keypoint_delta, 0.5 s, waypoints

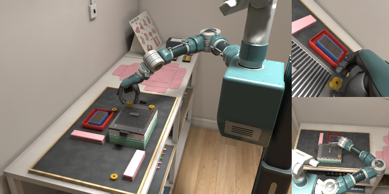R -65 625 1114, 0 100 0, -99 0 14, 37, tips 14 21 124, 24 72 125, 5 72 125, -10 41 58, -22 41 53. Base. Camera 743, 1 48 88, 100 -2 0

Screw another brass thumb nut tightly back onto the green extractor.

R500500497494500544506501458t500499500i500502500m501502500r500499507l500499505 B500500500
